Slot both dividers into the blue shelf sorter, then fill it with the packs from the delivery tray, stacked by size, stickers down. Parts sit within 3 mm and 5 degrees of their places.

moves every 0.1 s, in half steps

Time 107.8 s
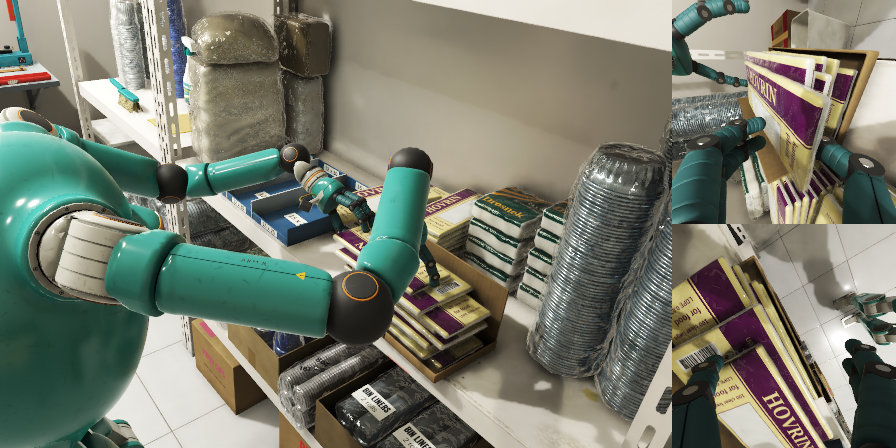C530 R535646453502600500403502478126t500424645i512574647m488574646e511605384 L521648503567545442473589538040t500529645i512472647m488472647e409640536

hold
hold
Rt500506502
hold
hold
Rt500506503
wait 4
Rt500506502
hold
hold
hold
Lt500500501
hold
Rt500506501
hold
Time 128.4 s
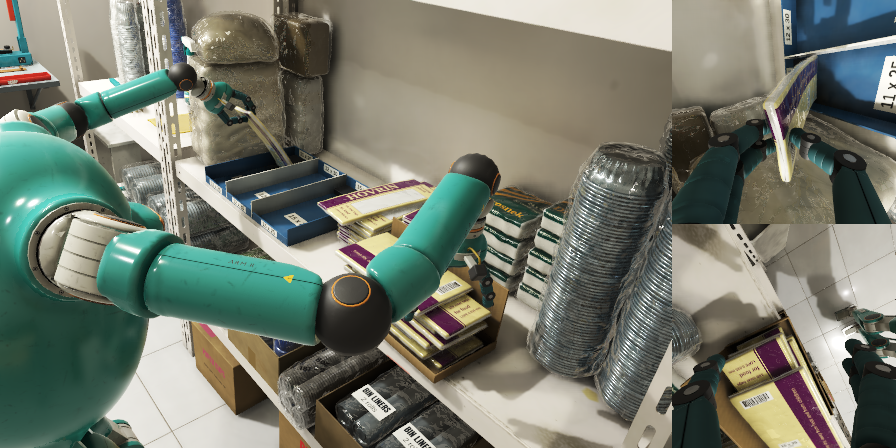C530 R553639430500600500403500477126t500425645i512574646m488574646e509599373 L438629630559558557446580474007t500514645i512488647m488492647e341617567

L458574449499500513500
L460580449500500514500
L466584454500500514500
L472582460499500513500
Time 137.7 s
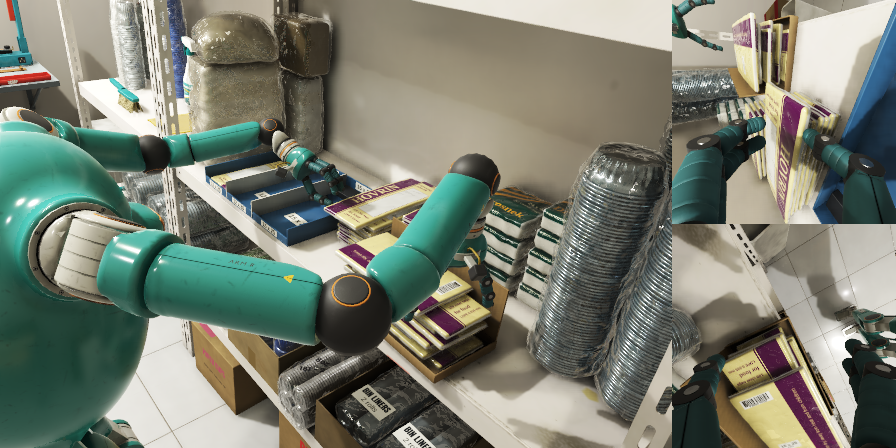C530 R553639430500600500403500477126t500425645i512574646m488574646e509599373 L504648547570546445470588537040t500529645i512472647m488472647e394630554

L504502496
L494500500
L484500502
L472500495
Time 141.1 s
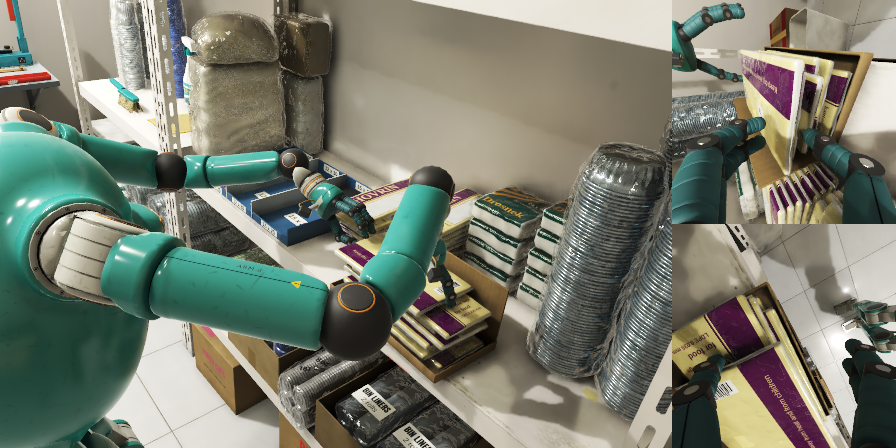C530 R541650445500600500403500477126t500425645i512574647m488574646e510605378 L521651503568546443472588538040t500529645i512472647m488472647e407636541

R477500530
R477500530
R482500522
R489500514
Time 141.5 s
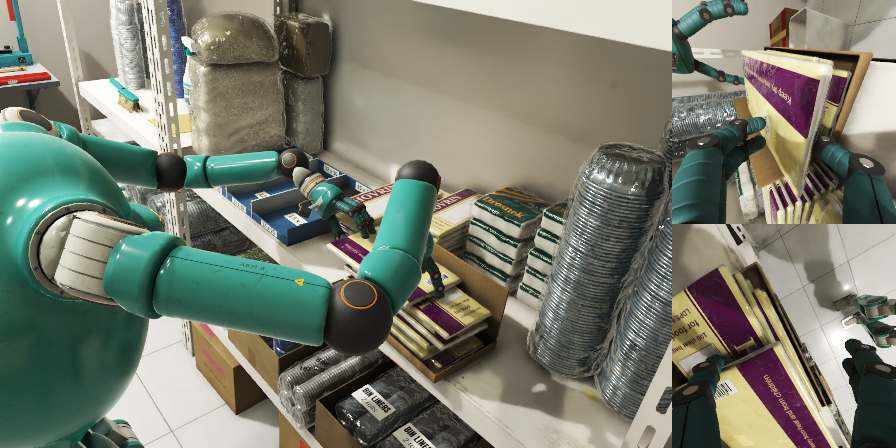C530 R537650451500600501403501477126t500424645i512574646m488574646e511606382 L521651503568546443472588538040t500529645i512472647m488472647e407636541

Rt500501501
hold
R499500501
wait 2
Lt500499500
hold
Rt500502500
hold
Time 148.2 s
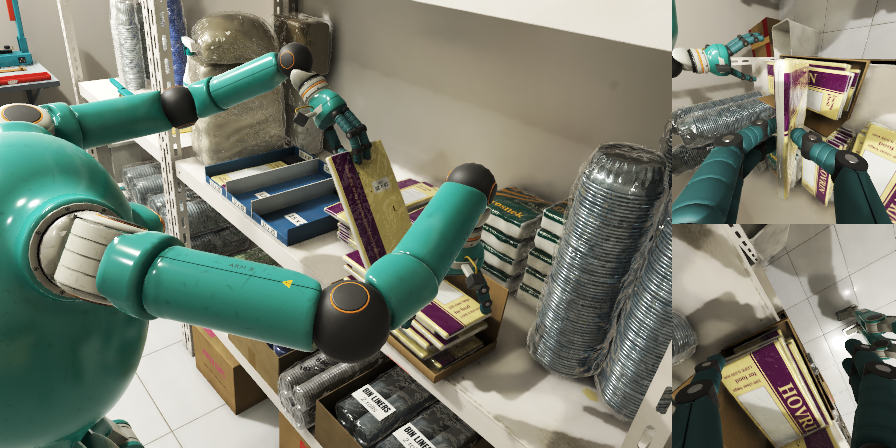C530 R553642430500600500403500476126t500425646i512574646m488574646e508600372 L514602503557568454462571558007t500516645i512493647m488490648e416596546

L442444489524518512500
L436458492529524511500
L432476499531530510500
L429488502534536510500
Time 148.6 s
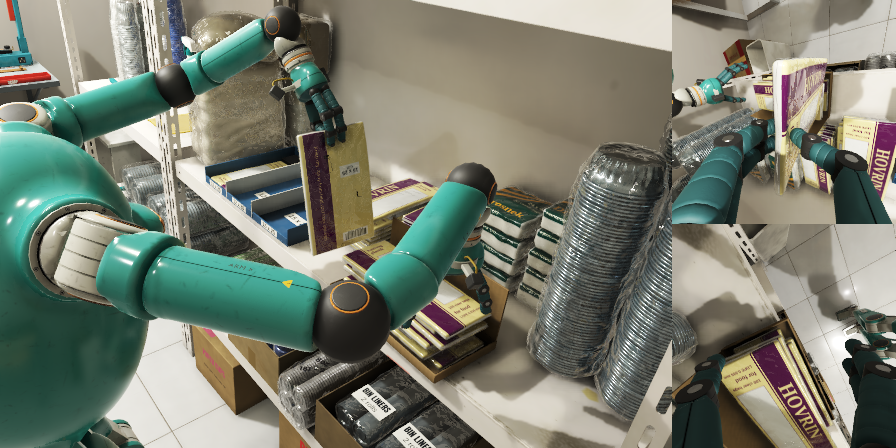C530 R553642430500600501403500476126t500425646i512574646m488574646e508600372 L500593501543581461468554578007t500515645i512492647m488489648e415584546

L431498509536542509500
L435500516538546506500
L441502527540548505500
L446502537540550502500e478476512
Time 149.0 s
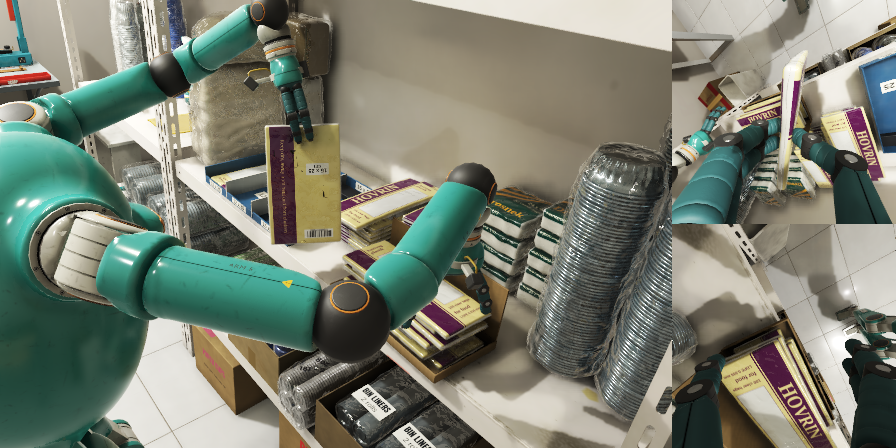C530 R553642430500600501403500476126t500425646i512574646m488574646e508600372 L486593505528592475495528596007t500516646i512493647m488489648e412579547

L446506545540550499500e462466522
L443504554541548497500e446460531
L439502564539544493500e432462537
L437496570539542490500e426478540
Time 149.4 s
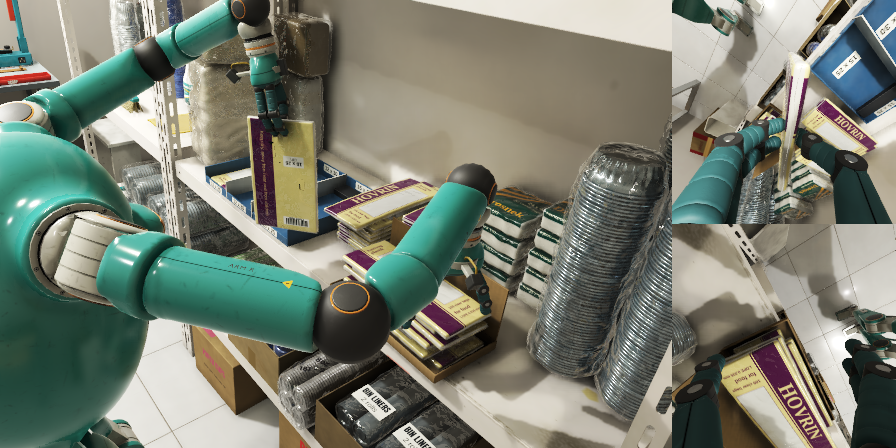C530 R553642430500600500403500476126t500425646i512574647m488574646e508600372 L474595517525597494529498596007t500516646i512494646m488490647e401572553

L437490575539540488500e422494542
L444492582538538483500e416504542
L456492587535534481500e410508539
L468496589535530478500
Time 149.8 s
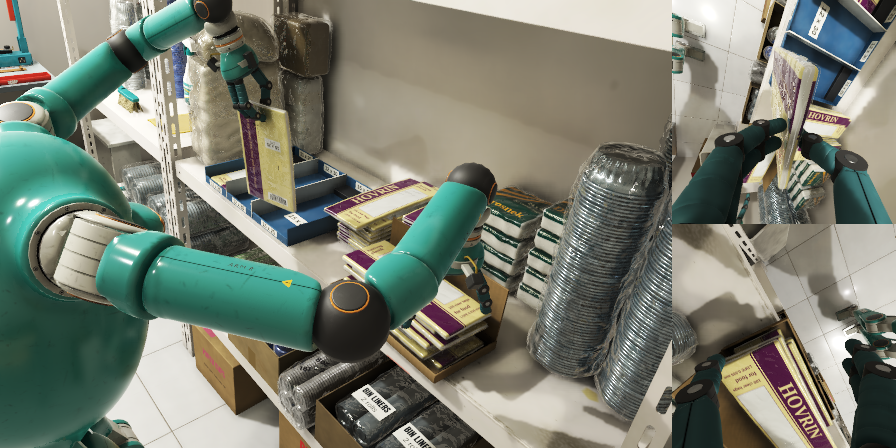C530 R553642430500600501403500476126t500425646i512574646m488574646e508600371 L462593535537592512552469579007t500517646i512495646m488490647e383572562

L487500589535526478500
L507502586533522476500
L525504584532520475500m500507498
R500500500 L542508581529518475500
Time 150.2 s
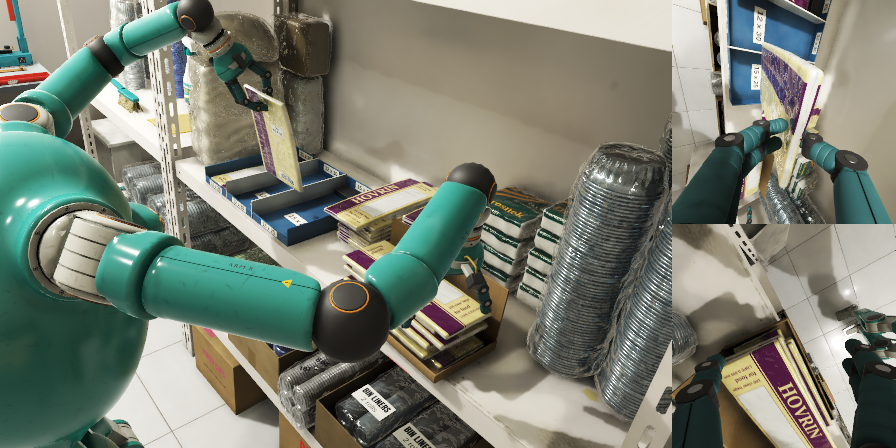C530 R553642430500600501403500476126t500425646i512574647m488574646e508600371 L463593554555579525557442559007t500517647i512495646m488491646e369577567

L559510575526514475500
L568512568522510477500
L569512558519508480500
L564510549515506481500
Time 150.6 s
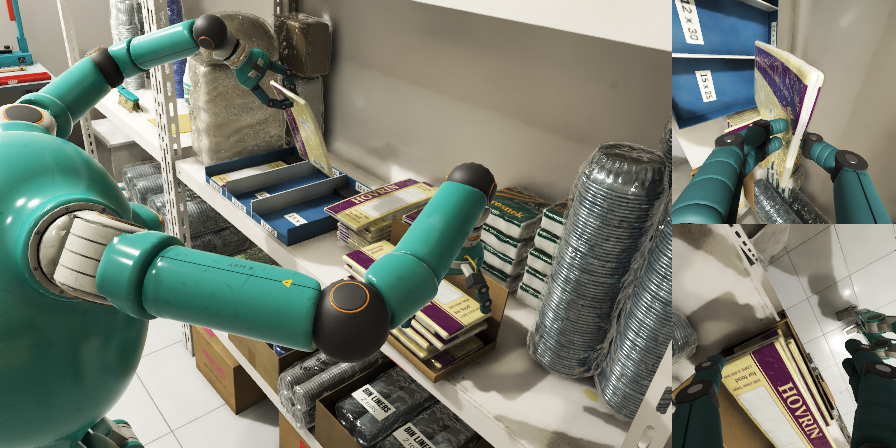C530 R553642430500600500403500476126t500425646i512574646m488574646e508600372 L477596569569565532551425543007t500518647i512496645m488491646e369584569

L553508540512504484500
L543506530510504490500
L532504522507502493500
L523502514
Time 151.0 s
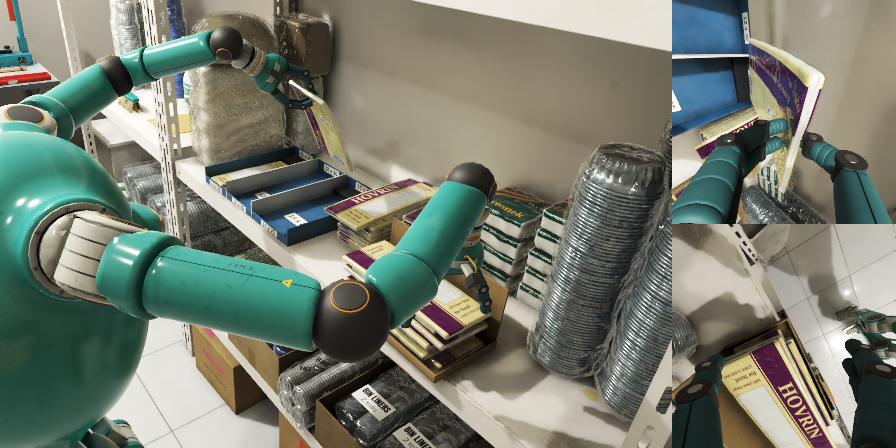C530 R553642430500600500403500476126t500425646i512574647m488574646e508600372 L487597576575557534546419536007t500518647i512496645m488491646e373588568

L516500507
L510498504
hold
L500498500501500499500
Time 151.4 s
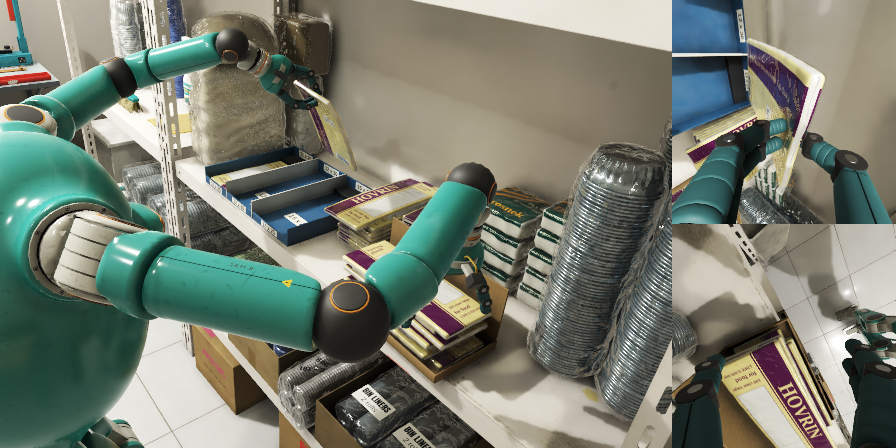C530 R553642430500600500403500476126t500425646i512574646m488574646e508600372 L489597578575557534545418536007t500518647i512496645m488491646e375589568

hold
hold
hold
hold
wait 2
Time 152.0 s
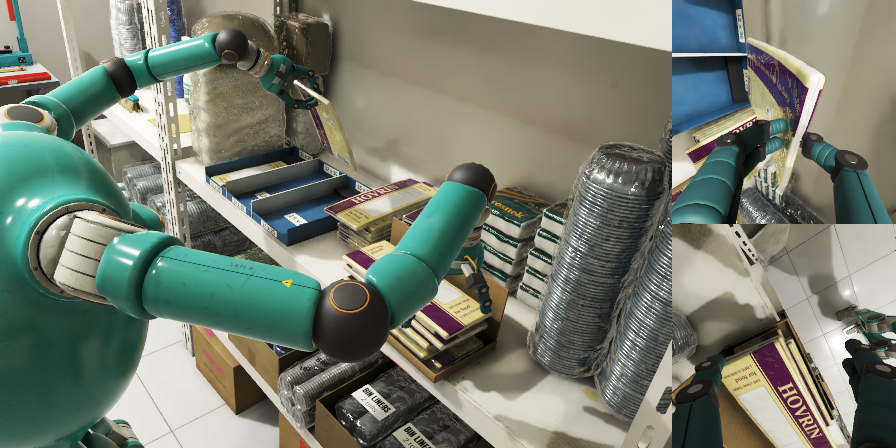C530 R553642430500600500403500476126t500425646i512574646m488574646e508600372 L489597578575556534545418536007t500518647i512496645m488491646e375589568

hold
hold
hold
hold
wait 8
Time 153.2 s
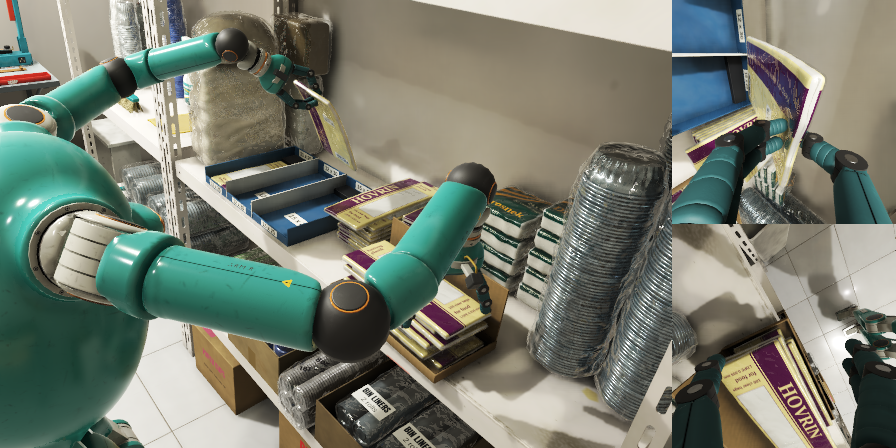C530 R553642430500600500403500476126t500425646i512574647m488574646e508600372 L489597578575556534545418536007t500518647i512496645m488492646e375589568

hold
hold
hold
hold
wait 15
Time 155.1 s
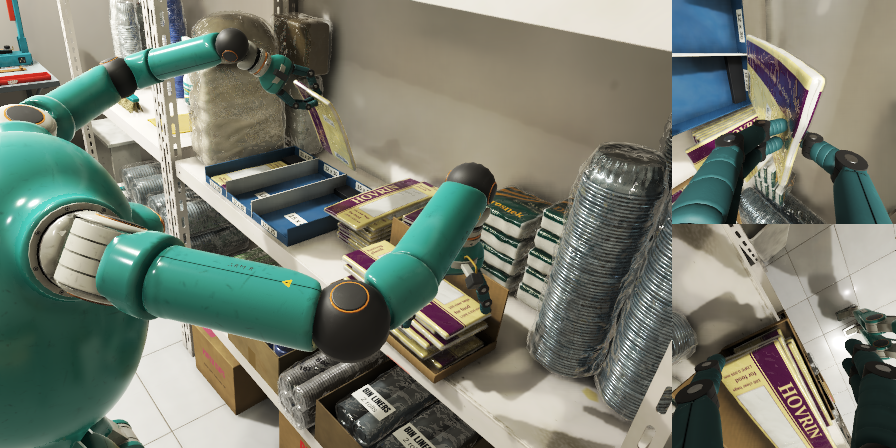C530 R553642430500600500403500476126t500425646i512574647m488574646e508600372 L489597578575556534545418536007t500518647i512496645m488492646e375589568

hold
hold
hold
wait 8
L501504496
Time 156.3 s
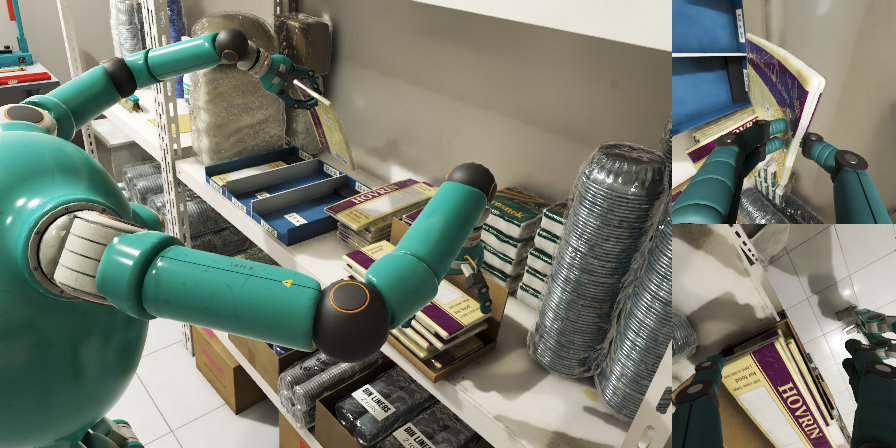C530 R553642430500600500403500476126t500425646i512574646m488574646e508600372 L489597578575556534545418536007t500518647i512496645m488492646e375589568

L504510490
L508518483
L514522477
L516528474
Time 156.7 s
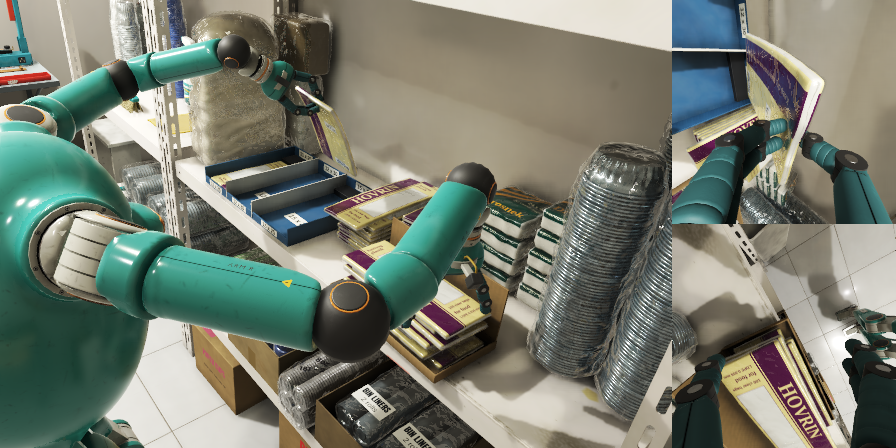C530 R553642430500600500403500476126t500425646i512574646m488574646e508600372 L491601574575556534545418536007t500518647i512496645m488492646e377590568

L518532470501502499500
L516534468
L515536470
L515538476
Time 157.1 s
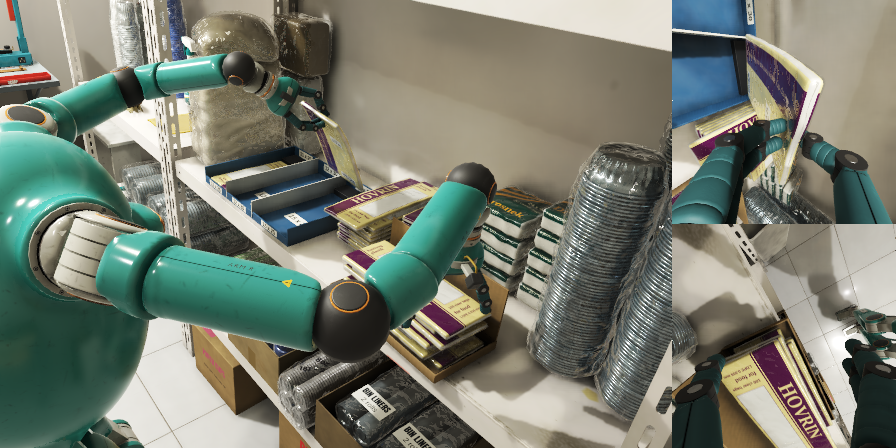C530 R553642430500600500403500476126t500425646i512574646m488574646e508600372 L494608568576556534545418535007t500518647i512496645m488492646e380594567

L511542480
L507552487
L501558493499500499500
L491558492
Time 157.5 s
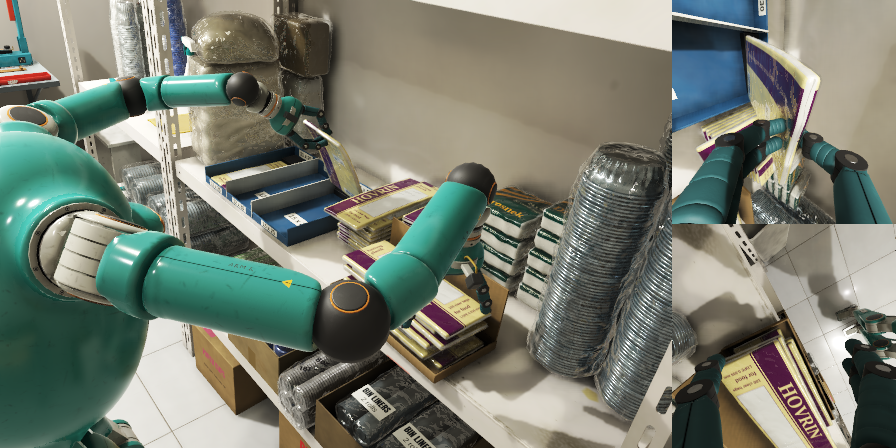C530 R553642430500600500403500476126t500425646i512574646m488574646e508600372 L496619565576556533545418536007t500518647i512496646m488491646e382600567

L478560488497500500500
L460562481493500502500
L448564476490500502500
L443572476487500502500
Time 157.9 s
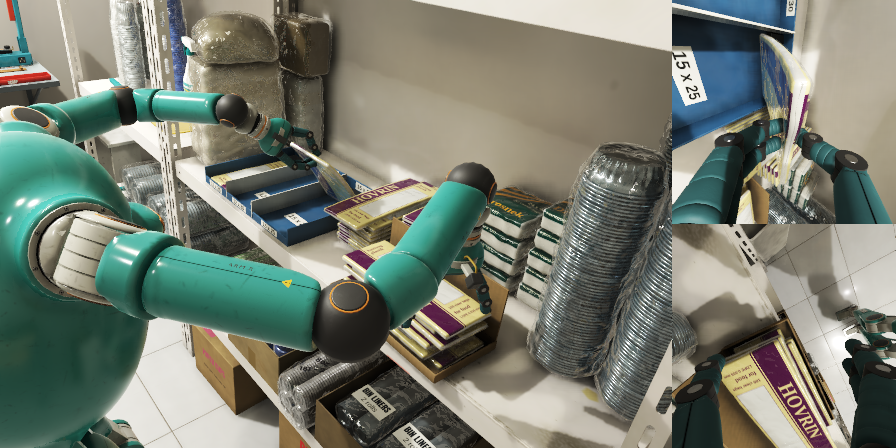C530 R553642430500600501403500476126t500425646i512574647m488574646e508600372 L488632561576558531545420539007t500517646i512495646m488491647e375606568

L444580475486500503500
L450584480486500503500
L456582486487498502500
L462582491489498503500
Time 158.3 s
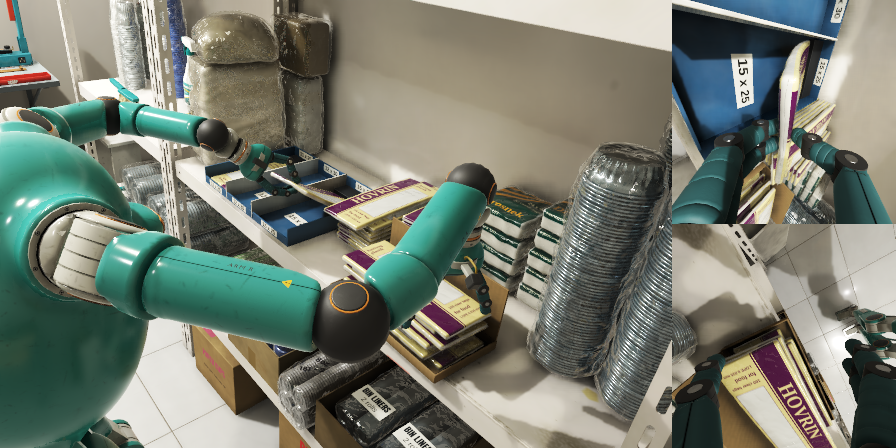C530 R553642430500600500403500476126t500425646i512574646m488574646e508600372 L477649556575562525546425547006t500516646i512494646m488491647e364614569

L469576495489500503500
L477566498490500502500m500508497
L484554502493498502500
L492536500494498503500
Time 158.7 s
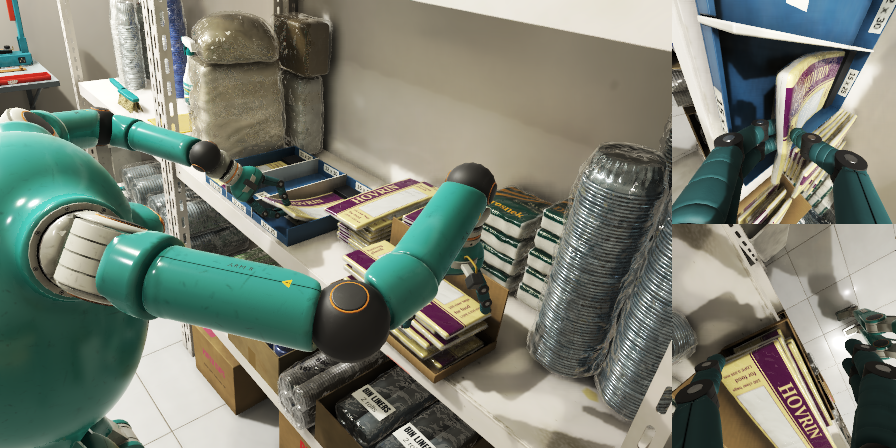C530 R553642430500600500403500476126t500425646i512574646m488574646e508600372 L472663555574564521547429552006t500515645i512493647m488489648e359620568

L494524500496500502500
hold
L497504503
hold
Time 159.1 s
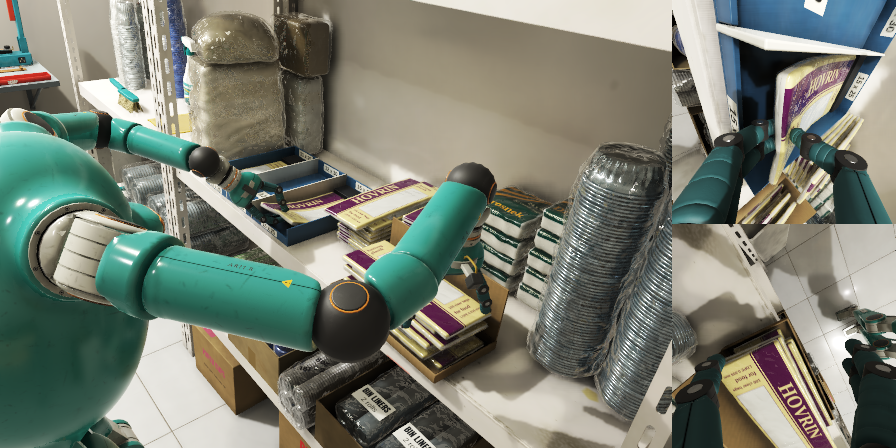C530 R553642430500600500403500476126t500425646i512574646m488574646e508600371 L471666555574565520547430553007t500515645i512493647m488488648e358621567

hold
hold
hold
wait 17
L500500503
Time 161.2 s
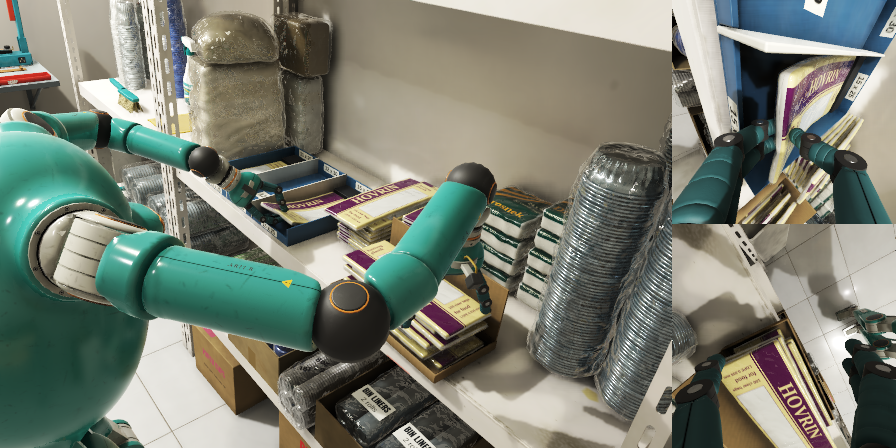C530 R553642430500600500403500476126t500425646i512574647m488574646e508600372 L471666555574565520547430553006t500514645i512493647m488488648e358621567

hold
L500500506
hold
L500500503t500498499i500500498m500505497
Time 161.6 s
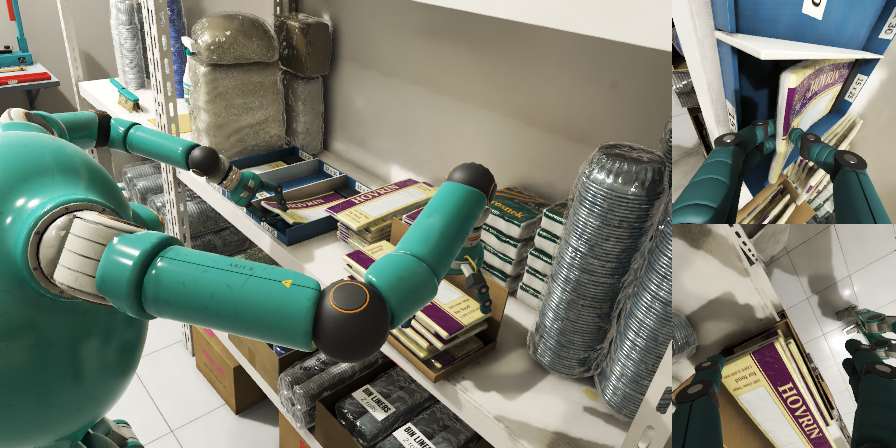C530 R553642430500600500403500476126t500425646i512574646m488574646e508600372 L471666556574565520547430553006t500514645i512493647m488488648e358621567

Lt500504500i500492499m500497498
Lt500509500i500486499m500491498
Lt500510501i500486500m500492498
L501500499499500501500i500489501m500493499
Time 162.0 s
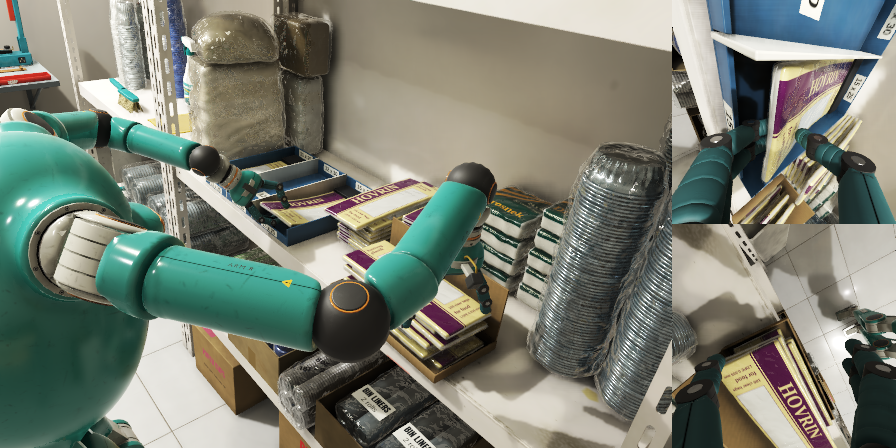C530 R553642430500600500403500476126t500425646i512574646m488574646e508600372 L472666557574565520547430553023t500522645i512485645m488478647e358620568

Li500489502
Li500489501
Li500489501m500500499
L497504497i500488501
Li500487502m500501499
L496502496m500502499
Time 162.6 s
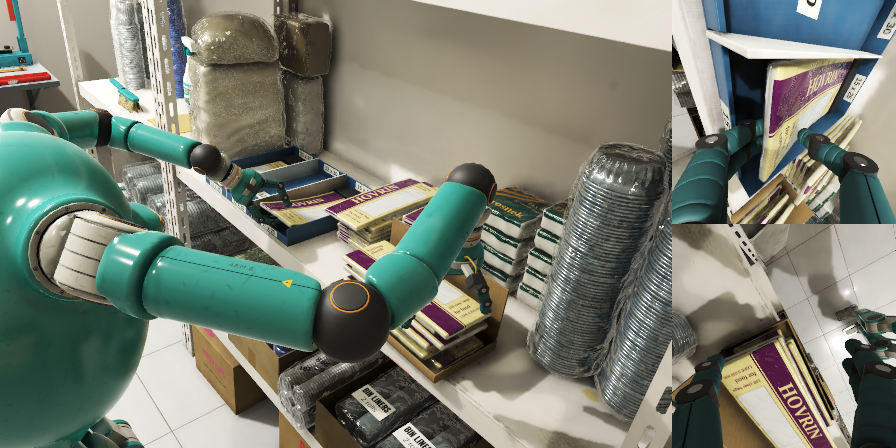C530 R553642430500600500403500476126t500425646i512574646m488574646e508600372 L472666557573565520548430553028t500524645i512482645m488475646e358620568

L496500496i500487503m500503500
Li500486502
L497500497i500487502m500504500
hold
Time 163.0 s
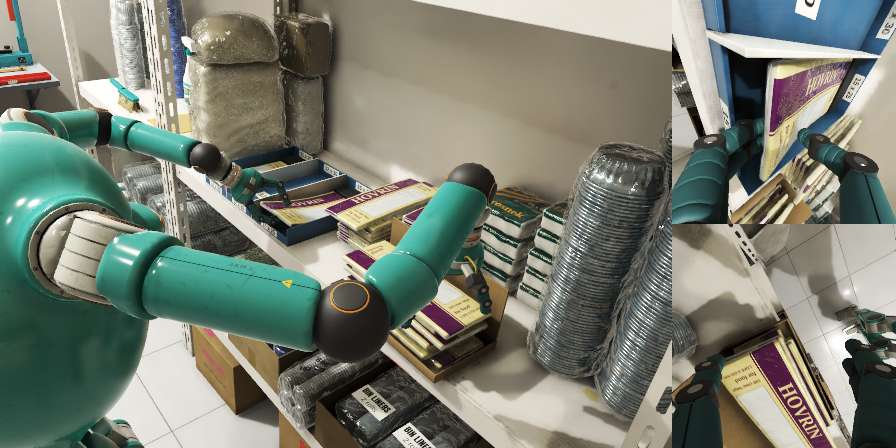C530 R553642430500600500403500476126t500425646i512574646m488574646e508600372 L472665557573565520548430553029t500524645i512478646m488476647e358619568

L488500489m500504499
L436502448m500504499
L392500411t500505500i500484501m500499500
L417488424497498506500i500484501m500495500
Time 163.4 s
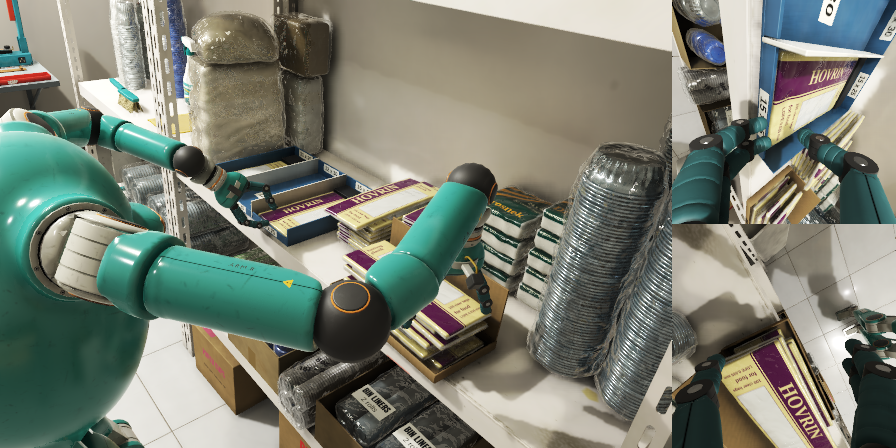C530 R553642430500600500403500476126t500425646i512574647m488574646e508600372 L460665547573565520548430554033t500524645i512470648m488479646e350619568

L478470462496498513500t500505500i500497499m500494500
L521452478491498524500i500506499m500495500
L535436475487496534500t500501500i500508499e595458507
L541424462481490540500
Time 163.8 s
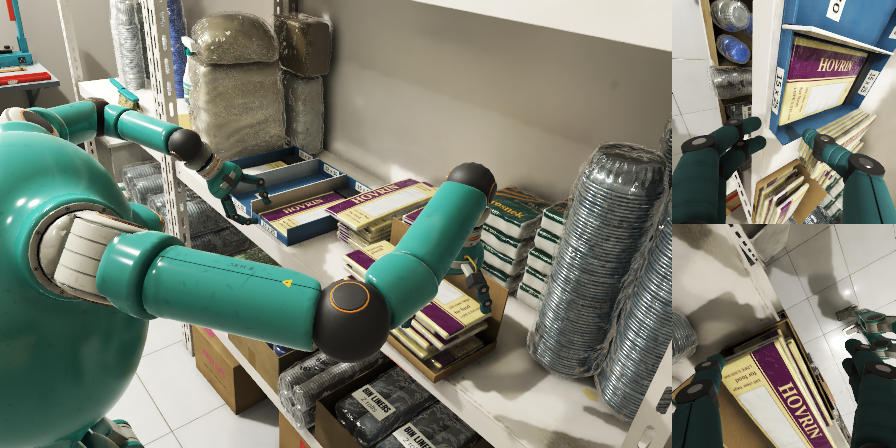C530 R553642430500600500403500476126t500425646i512574646m488574646e508600372 L460655540561577517556442559041t500529645i512469647m488472646e361613569

L545424452473482543500i500503500
L548442446466470539500i500502500
L549462442460460536500
L548482441454450531500
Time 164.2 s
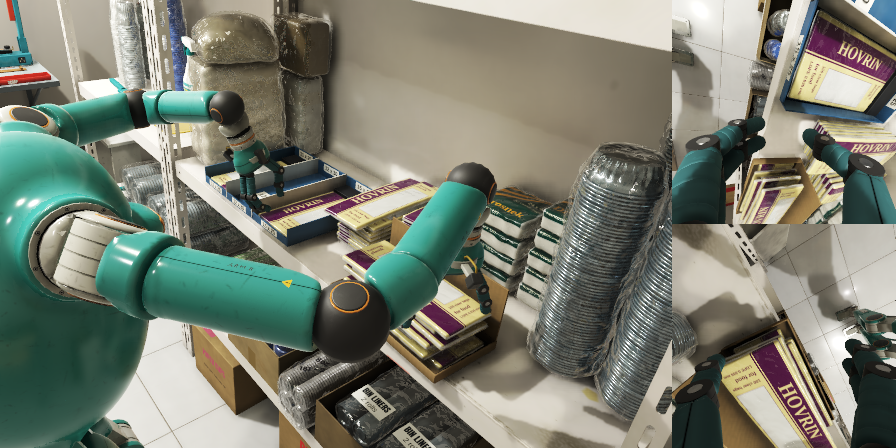C530 R553642430500600500403500476126t500425646i512574647m488574646e508600372 L470643529534594506554476581040t500529645i512472647m488472646e388605564

L548494441454442525500
L549504445451440520500
L552506448449438513500
L553510453448438506500
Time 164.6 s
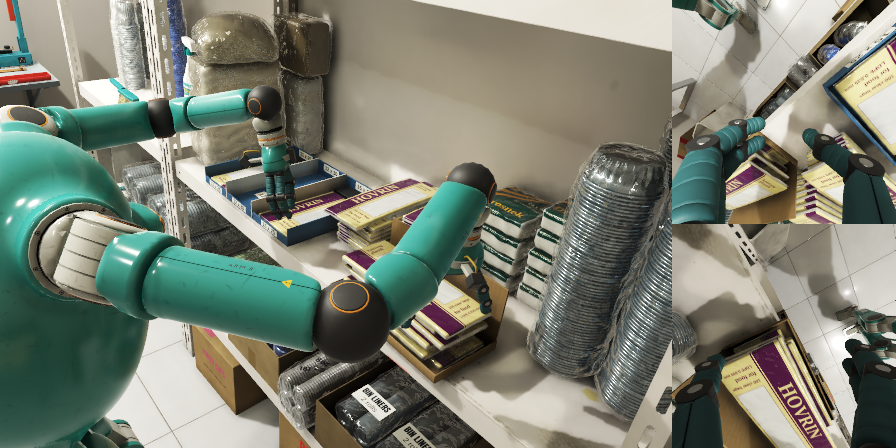C530 R553642430500600500403500476126t500425646i512574646m488574646e508600372 L480643516522596482514515598040t500529645i512472647m488472646e403609556

L554512458449438499500
L554516466448440494500
L557518474446442490500
L562520487443448485500
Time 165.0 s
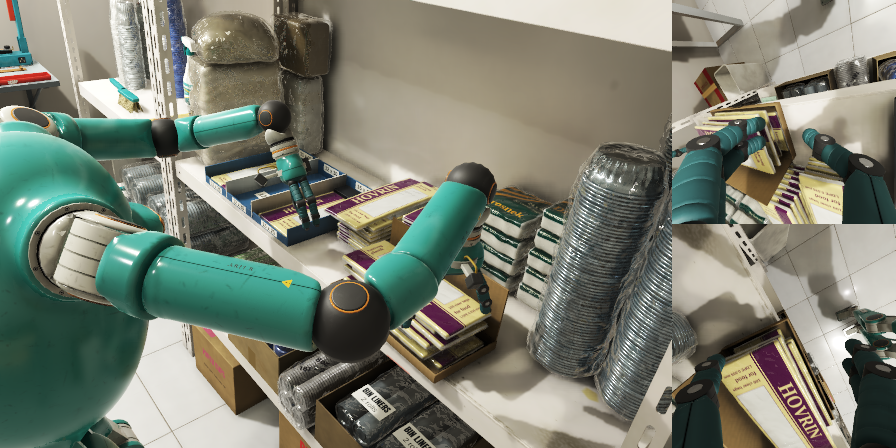C530 R553642430500600500403500476126t500425646i512574646m488574646e508600372 L493646508537583459474551582040t500529645i512472647m488472646e403621553

L566522500441456478500
L570522514447466475500
L571524521455476474500
L566522518468484478500
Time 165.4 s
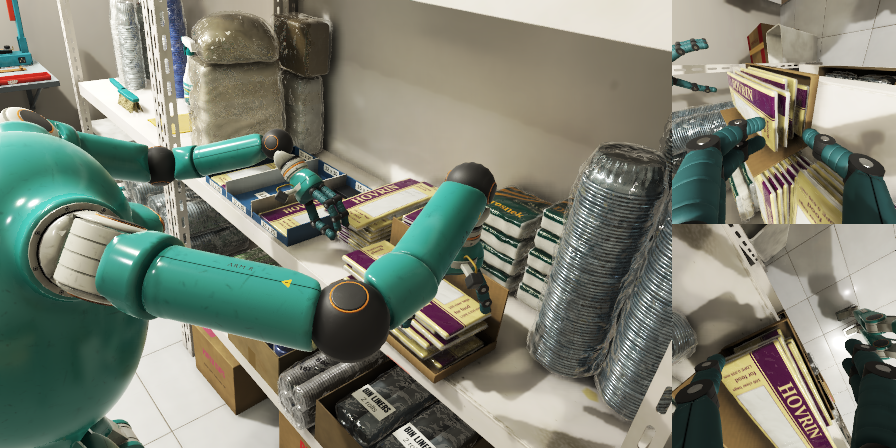C530 R553642430500600500403500476126t500425646i512574647m488574646e508600371 L508650509562556444468582547040t500529645i512472647m488472646e400636547

L553520511480490486500
L537512505490494493500
L523508502
L511504500
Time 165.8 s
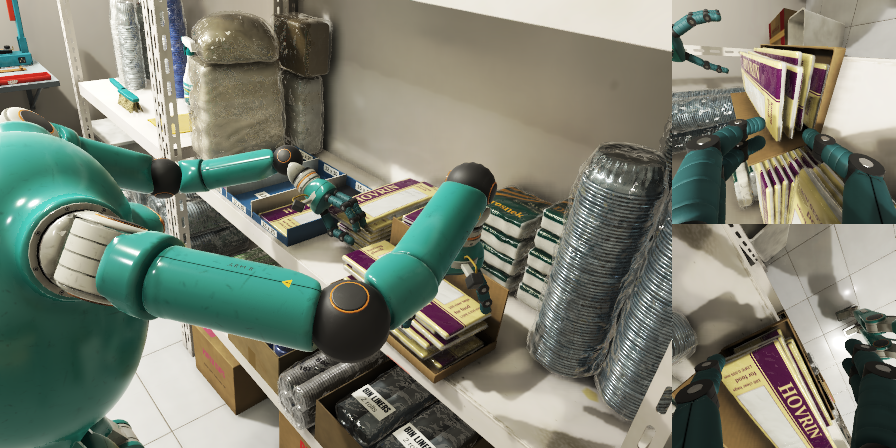C530 R553642430500600500403500476126t500425646i512574647m488574646e508600371 L517652511568546442471588537040t500529645i512472647m488472646e404640541

hold
hold
hold
R500508500 L501502496
R500518500 L504502490
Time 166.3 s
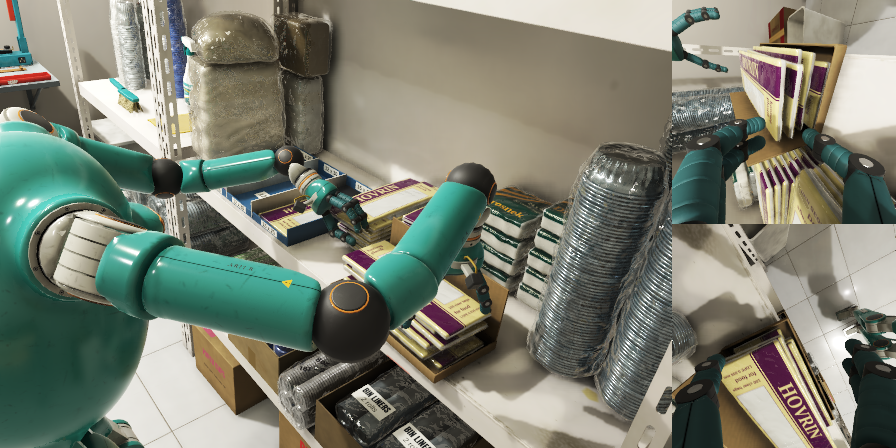C530 R553642430500600501403500477126t500425646i512574646m488574646e508600371 L517653511568546443471588537040t500529645i512472647m488472646e404640541

R497532500 L508504483
R497542500 L509504479501502499500
R496542504 L511506474
R493536507 L509506476
